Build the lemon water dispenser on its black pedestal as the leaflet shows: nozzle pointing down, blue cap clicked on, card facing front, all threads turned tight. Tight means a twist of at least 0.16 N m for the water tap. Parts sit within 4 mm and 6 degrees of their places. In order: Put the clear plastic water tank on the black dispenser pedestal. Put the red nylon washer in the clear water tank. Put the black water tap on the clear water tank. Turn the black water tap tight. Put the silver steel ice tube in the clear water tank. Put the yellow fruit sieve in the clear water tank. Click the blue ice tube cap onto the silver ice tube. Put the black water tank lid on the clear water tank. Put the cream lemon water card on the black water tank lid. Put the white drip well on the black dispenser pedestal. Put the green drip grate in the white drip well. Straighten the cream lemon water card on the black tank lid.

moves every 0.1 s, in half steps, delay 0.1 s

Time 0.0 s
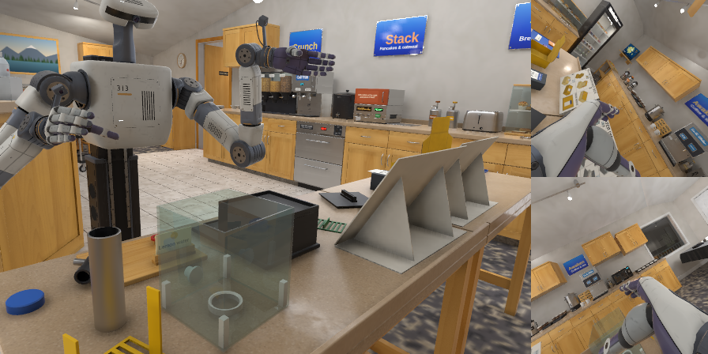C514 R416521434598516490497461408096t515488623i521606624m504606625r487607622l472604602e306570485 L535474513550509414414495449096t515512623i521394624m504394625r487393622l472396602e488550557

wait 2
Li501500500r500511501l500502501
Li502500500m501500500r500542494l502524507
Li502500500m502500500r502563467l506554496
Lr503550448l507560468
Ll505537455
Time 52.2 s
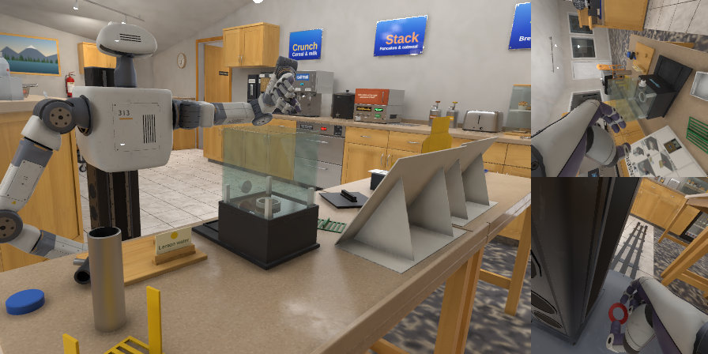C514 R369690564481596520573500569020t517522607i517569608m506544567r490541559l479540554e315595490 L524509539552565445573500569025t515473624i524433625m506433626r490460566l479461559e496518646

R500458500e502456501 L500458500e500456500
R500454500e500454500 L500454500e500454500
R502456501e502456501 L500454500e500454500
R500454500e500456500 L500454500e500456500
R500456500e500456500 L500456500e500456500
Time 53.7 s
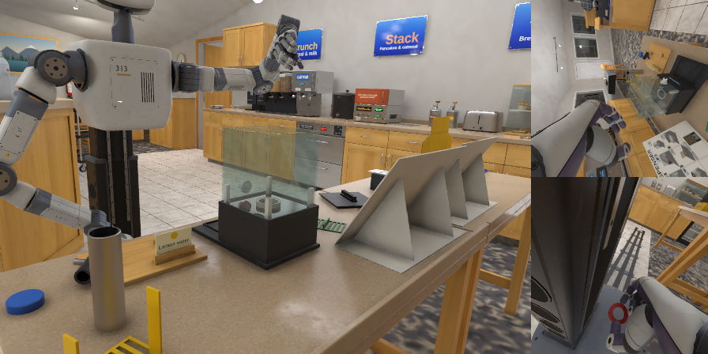C514 R369656564481596520573500569020t517522607i517569608m506544567r490541559l479540554e315561490 L524476539552565445573500569025t515473624i524433625m506433626r490460566l479461559e496485646

R500456500e500456500 L500456500e500458500
R500456500t498502499i501494498e500456500 L500456500e500456500
R500458500e502458501 L500456500e499456502
R500458500e502456501 L500458500e499456502
R500456500e502456501 L500458500e500456500
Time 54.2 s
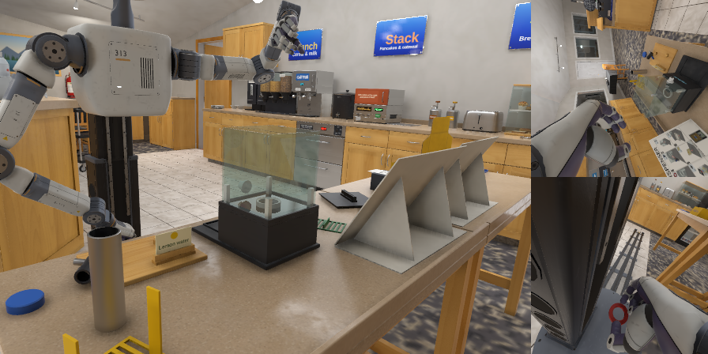C514 R369645564481596520573500569020t516522607i517569609m506544567r490541559l479540554e316550490 L524464539552565445573500569025t515473624i524433625m506433626r490460566l479461559e496473646

R500456500e503456500 L500458500e499456502
R500462500e506458499 L500462500e498456503
R500470500e509462502 L500468500e495458506
R500478500e506472502 L500478500e496468505
R500486500e502484501 L500486500e499482502
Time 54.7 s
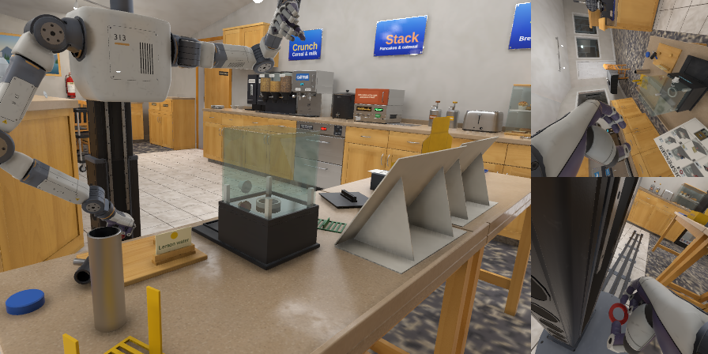C514 R369636564481596520573500569020t516522607i517569609m506544567r490541559l479540554e317540491 L524456539552565445573500569025t515473624i524433625m506433626r490460566l479461559e496463647

Re498494499
hold
hold
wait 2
E504492
E514468
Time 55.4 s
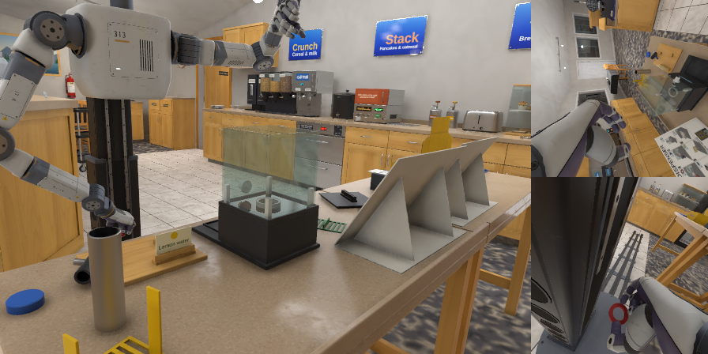C514 R369635564481596520573500569020t516522607i517569609m506544567r490541559l479540554e317539490 L524455539552565445573500569025t515473624i524433625m506433626r490460566l479461559e496462647

E528437
E539413
E541408
E533426
hold
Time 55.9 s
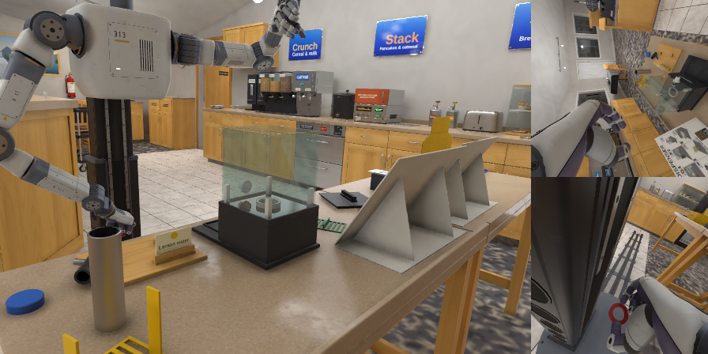C514 R369635564481596520573500569020t516522607i517569609m506544567r490541559l479540554e317539490 L524455539552565445573500569025t515473624i524433625m506433626r490460566l479461559e496462647

hold
hold
hold
hold
hold
hold
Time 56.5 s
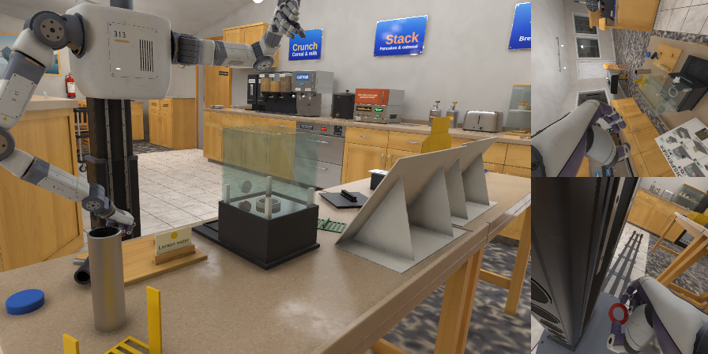C514 R369635564481596520573500569020t516522607i517569609m506544567r490541559l479540554e317539490 L524455539552565445573500569025t515473624i524433625m506433626r490460566l479461559e496462647

R507480486495500497500
R515460472489498491500
R524442460486498486500
R530434452482498484500
R534424443479498481500
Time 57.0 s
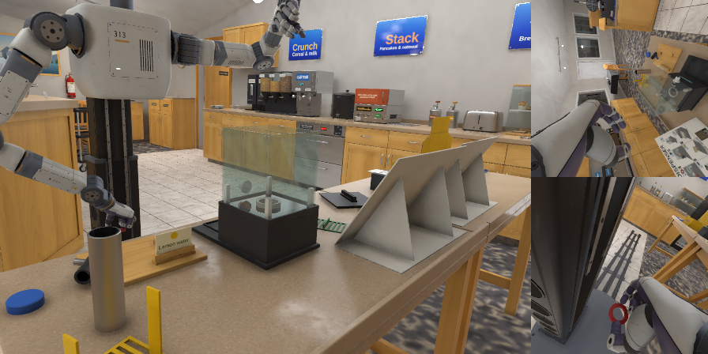C514 R374625556489599511572501569020t516522607i517569609m506544567r490541559l479540554e309535489 L524455539552565445573500569025t515473624i524433625m506433626r490460566l479461559e496462647

R535422442479498481500
R535420442479498481500
R535420442479498481500
R534422441479498481500
R534424441479498481500
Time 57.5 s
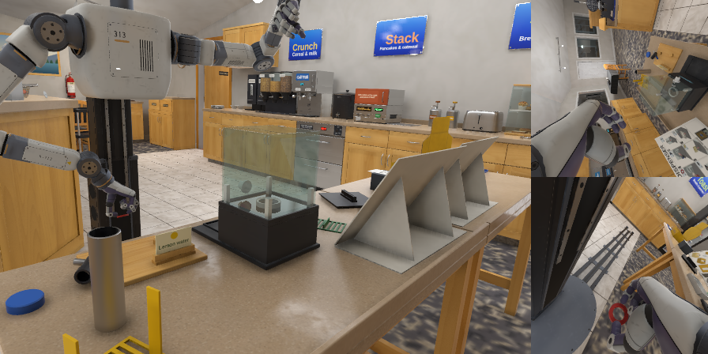C514 R383605540506600492571501571020t516522607i517569609m506544567r490541559l479540554e300527484 L524455539552565445573500569025t515473624i524433625m506433626r490460566l479461559e496462647

R535424442479498481500
R536424444479498481500
R539424444478498480500
R545428444476498481500
R555434447476498481500
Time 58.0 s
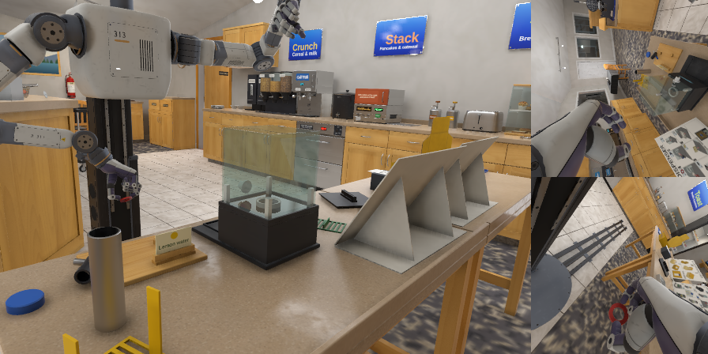C514 R393585525523594474570503571020t516522607i517569609m506544567r490541559l479540554e297522479 L524455539552565445573500569025t515473624i524433625m506433626r490460566l479461559e496462647

R567440449476498478500
R577450454476498478500
R582458461476498478500
R590466467478498480500
R596476472478498480500t500502499i501495498
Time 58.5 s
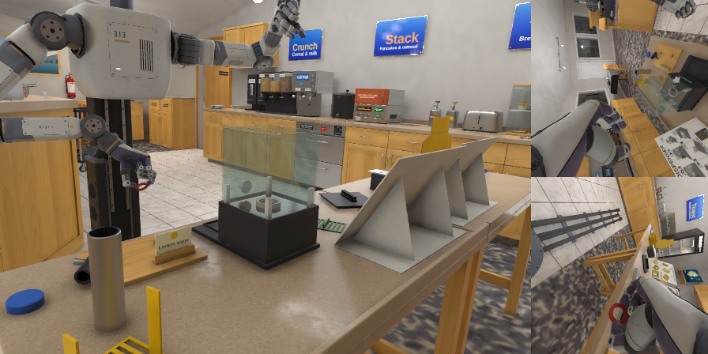C514 R414572513540581457569504572020t516522607i517569609m506544567r490541559l479540554e306528478 L524455539552565445573500569025t515473624i524433625m506433626r490460566l479461559e496462647

R600484476479498481500
R601486478479498481500
R600488479479498481500
R601488478479498481500
R600488479479498481500
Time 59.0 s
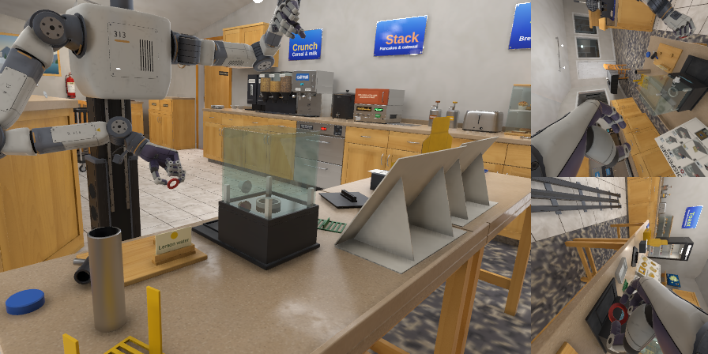C514 R440568507552564444569507572020t517522607i517569608m506544567r490541559l479540554e325538481 L524455539552565445573500569025t515473624i524433625m506433626r490460566l479461559e496462647

R601488478479498481500
R600490479481498480500
R601490478481498480500
R601490478479498481500
R600490476479498481500
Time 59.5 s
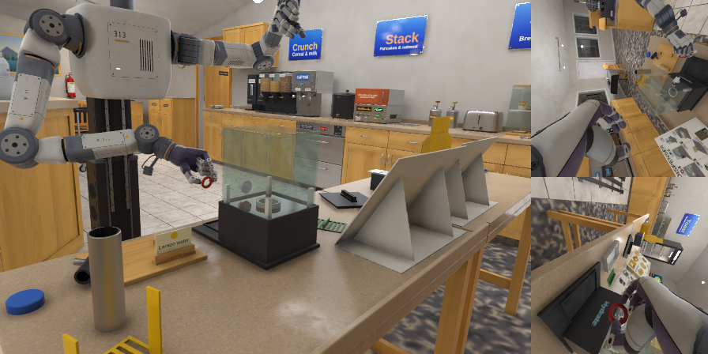C514 R466565501562543435569508572020t517522608i517569608m506544567r490541559l479540554e344543485 L524455539552565445573500569025t515473624i524433625m506433626r490460566l479461559e496462647

R589492470484498484500
R579494463488498489500
R559496461
R541498465497500497500
R520500478
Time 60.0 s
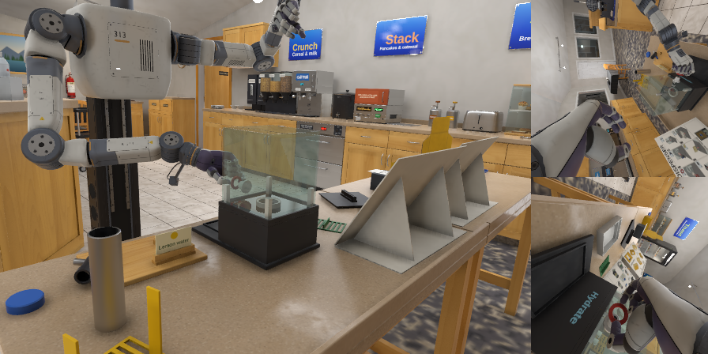C514 R485563492566532432570509571020t517522608i517569608m506544567r490541559l479540554e358541485 L524455539552565445573500569025t515473624i524433625m506433626r490460566l479461559e496462647

R506500492
hold
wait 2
L500500500
hold
hold
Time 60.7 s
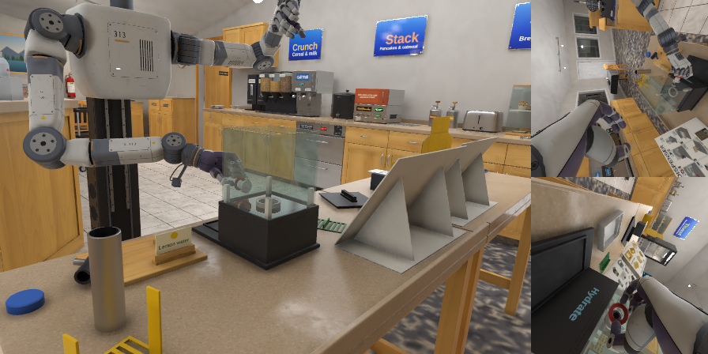C514 R485563491566532432570509571020t517522608i517569608m506544567r490541559l479540554e359541485 L524455539552565445573500569025t515473624i524433625m506433626r490460566l479461559e496462647

R498502501499500498500
R497504500496504495500
R497504497495506494500
R499504496493504495500
R502502493495502497500
R505500493
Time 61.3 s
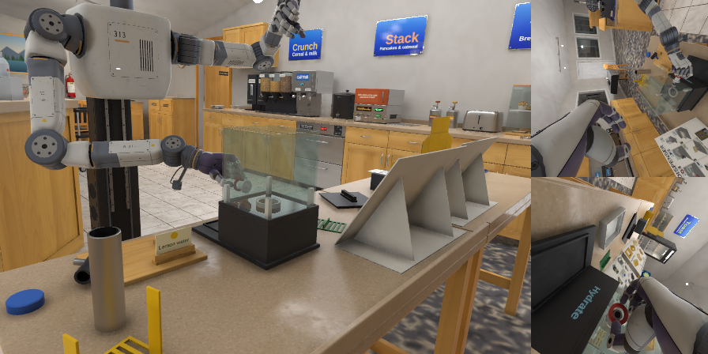C514 R485563490565527429572509569020t517522608i517569608m506544567r490541559l479540554e357543489 L524455539552565445573500569025t515473624i524433625m506433626r490460566l479461559e496462647

R506500492
R508500491
R509500492
R508498491
R508500491
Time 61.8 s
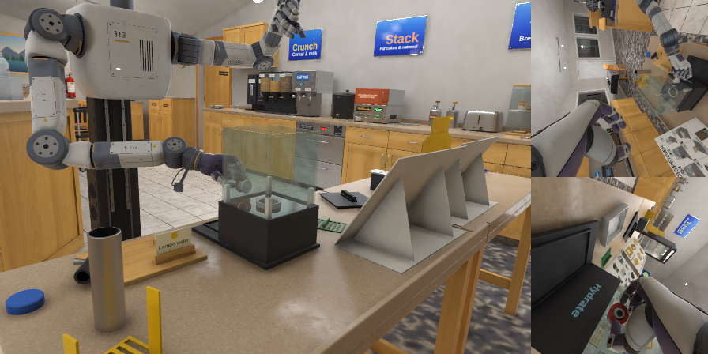C514 R487563488565526428572509569020t517522608i517569608m506544567r490541559l479540554e359543489 L524455539552565445573500569025t515473624i524433625m506433626r490460566l479461559e496462647

R508500491
R508502491
R506500492
R505500493
hold
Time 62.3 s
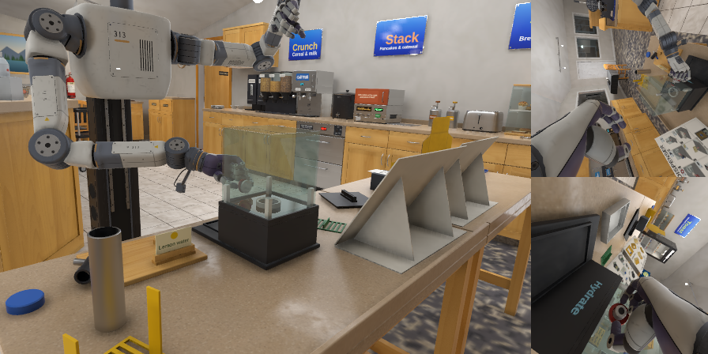C514 R489563486565526428572509569019t517522607i517569608m506544567r490541559l479540554e361542487 L524455539552565445573500569025t515473624i524433625m506433626r490460566l479461559e496462647

Rt501502498
hold
hold
Rt499501499i500498499
Rt499500500i500499500
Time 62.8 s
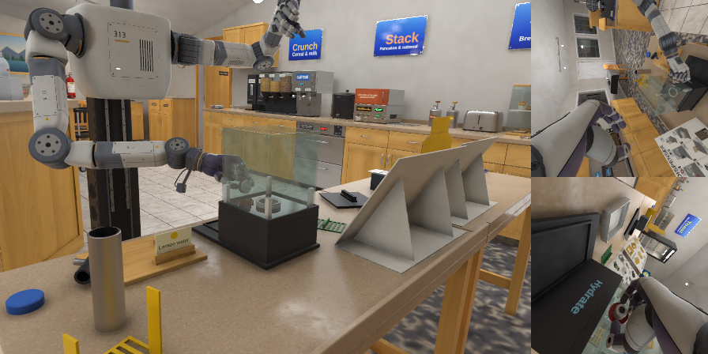C514 R489563486565526428572509569019t518522607i517569608m506544567r490541559l479540554e361542487 L524455539552565445573500569025t515473624i524433625m506433626r490460566l479461559e496462647

Rt499498500i500502500
Rt499495501i500504500
Rt499492502i499510500m500500502r500500502l500500501
Rt499495500i499508499m500500504l500499502
Rm500500505l501498503
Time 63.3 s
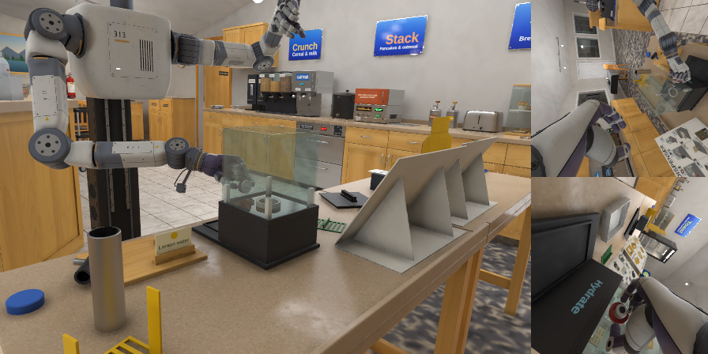C514 R489563486565526428572509569027t516517608i517574608m506544567r490541560l479540554e361542487 L524455539552565445573500569025t515473624i524433625m506433626r490460566l479461559e496462647

Rm500500505r500500502l501498503
Rr500500502
Rr500500502l500500502
Rr500500502
Rr500500502
Rl500501501
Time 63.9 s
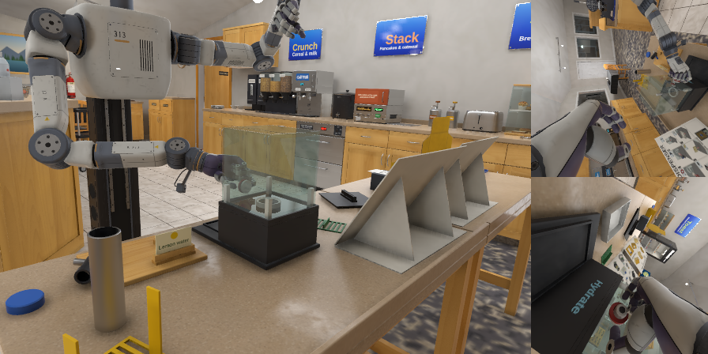C514 R489563486565526428572509569031t516515607i516579607m506544574r490541565l479538559e361542487 L524455539552565445573500569025t515473624i524433625m506433626r490460566l479461559e496462647

R498500501r500499501
R486500514r500499501
R472500529e475508513
R462500539e467512520
R462500539e468512521
R476500528t500501500e480510517
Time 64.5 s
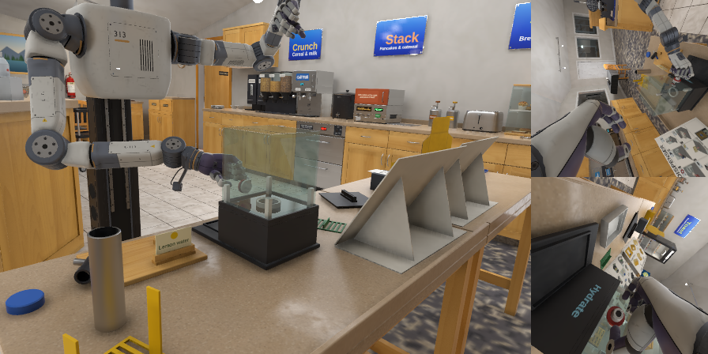C514 R483563492565526429572509569031t516515607i516579607m506544574r490540566l478539559e355544491 L524455539552565445573500569025t515473624i524433625m506433626r490460566l479461559e496462647

Re492504506
hold
hold
hold
Rt500499501i500501502m500500501
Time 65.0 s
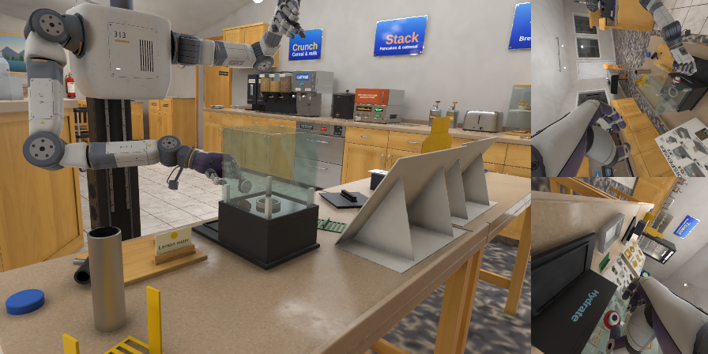C514 R481563494565526428572509569030t516516607i516579607m506544574r490540566l478539559e354545492 L524455539552565445573500569025t515473624i524433625m506433626r490460566l479461559e496462647

Rt501495508i500506510m499501512
Rt501487515i502516516m499509532
Rt499478514i504523513m499538546
Rt498479507i506517506m501559536
Rt500487501i504505501m501551516
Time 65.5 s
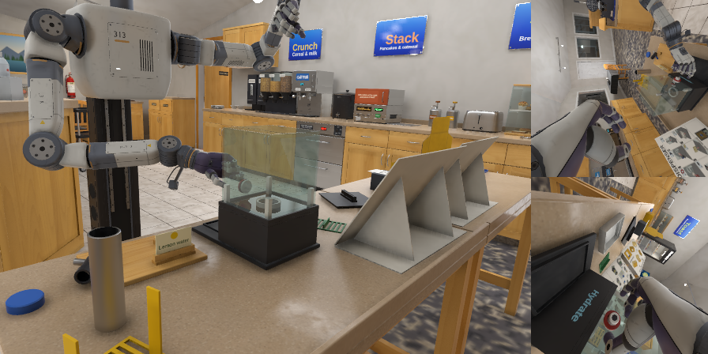C514 R481563494565526428572509569072t516497623i519602625m505566618r490540566l478539559e354545492 L524455539552565445573500569025t515473624i524433625m506433626r490460566l479461559e496462647

Rt500495500i504502500
Rt500497500m501509500
Rm500503500
hold
hold
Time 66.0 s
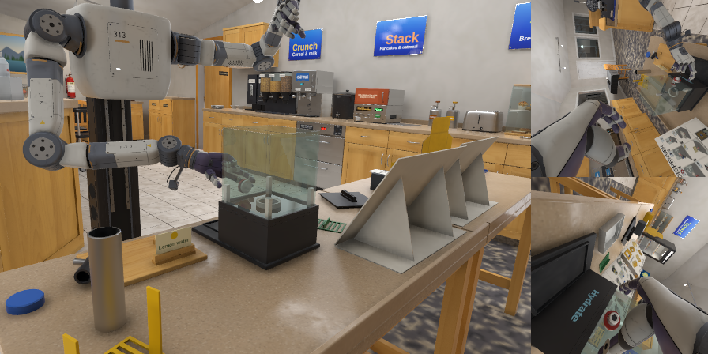C514 R481563494565526429572509569096t515488623i524606624m506607625r490540566l478539559e354545492 L524455539552565445573500569025t515473624i524433625m506433626r490460566l479461559e496462647

hold
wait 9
R480502504497496505500t500508502i500494501m500495500
R457504507492490512500t500518502i500485501m500488500
R437506508488484520500i500486501m500488500
R427506509489482525500t499511500i500489500m500488500
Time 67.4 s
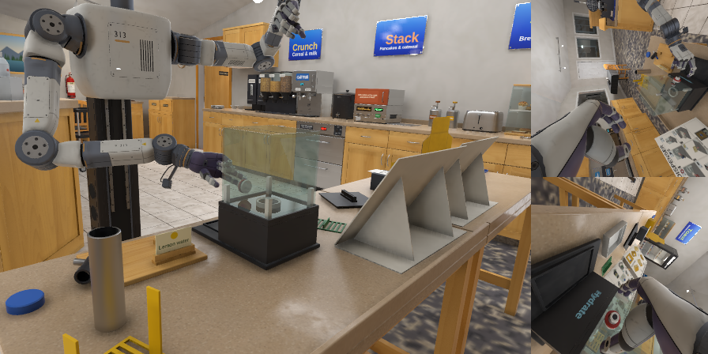C514 R474564496567528431567518572076t516503625i524592626m506596625r490540566l478539559e349542484 L524455539552565445573500569025t515473624i524433625m506433626r490460566l479461559e496462647

R425506500487480529500t499510499i500489500m500488500
R430506491486478530500t500510500i500489500m500488500
R438504479484476531500t500505500i500496500m500489500
R446504472484476531500t500504500i500496500m500495500
R453502466484478531500t500501500i500499500m501500500
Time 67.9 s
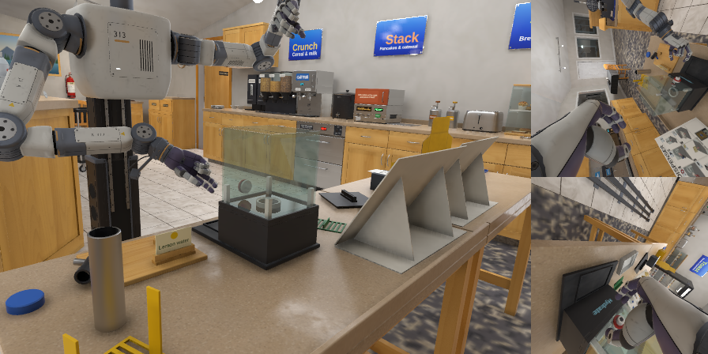C514 R457566493571537441544542579051t515514625i524581626m506580625r490540566l478539559e343529463 L524455539552565445573500569025t515473624i524433625m506433626r490460566l479461559e496462647

R456502463486478533500t500505500i500496500m500499500r500500498l501500498
R457502461486478533500t500501500i500499500r500501500l501500500
R460502458484476534500t500505499i500497499m500496499r500500499l500500499
R463502458484476531500t500499500i500501500m500499500r500500501l500500501
R463500455484478531500t500498500i500501500
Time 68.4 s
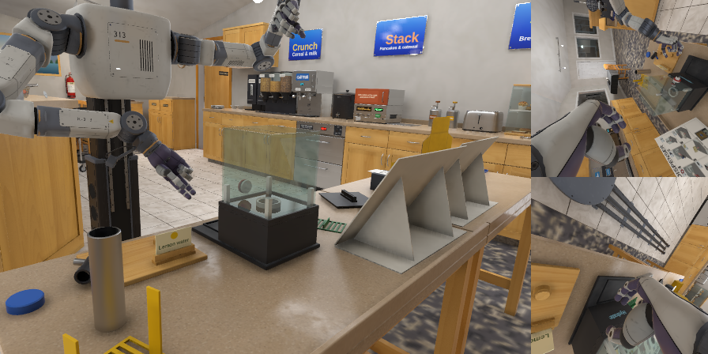C514 R446567484571549449513561578044t515518624i524577625m506577625r490540565l478539559e344512448 L524455539552565445573500569025t515473624i524433625m506433626r490460566l479461559e496462647

R461502457486478533500
R463500458486478533500
R463502458484476531500
R463502458484478531500
R464502457484478531500
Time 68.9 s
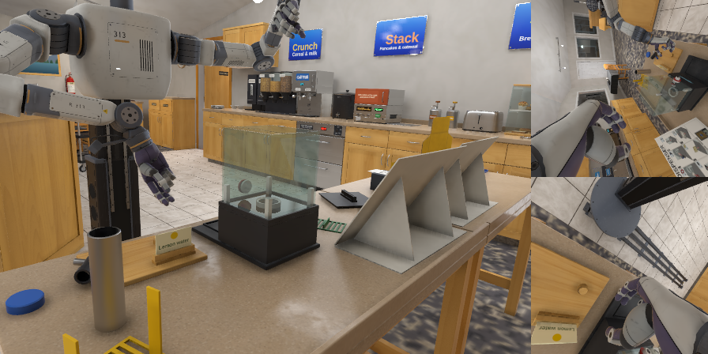C514 R436568474565561455480570568048t515515624i524578625m506578625r490540566l479539559e345498440 L524455539552565445573500569025t515473624i524433625m506433626r490460566l479461559e496462647

R464502460484478531500
R464502460484478531500
R464502460486478533500
R464502460486478533500
R464502460484478531500
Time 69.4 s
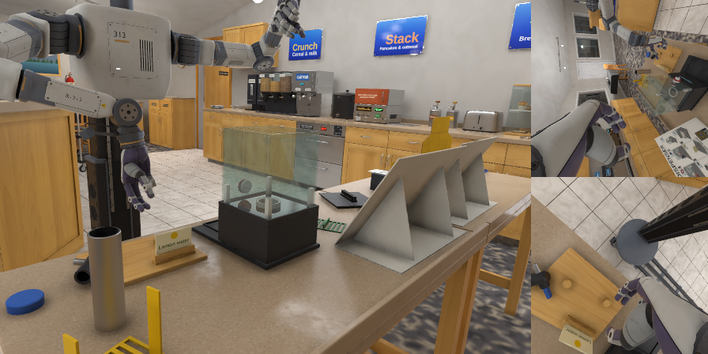C514 R426568463555572459449569552048t515515624i524578625m506578625r490540566l479539559e347490437 L524455539552565445573500569025t515473624i524433625m506433626r490460566l479461559e496462647

R464502460484478531500e514472491
R464502460484478531500
R464502460484478531500
R463504458484478531500
R465506459484478531500
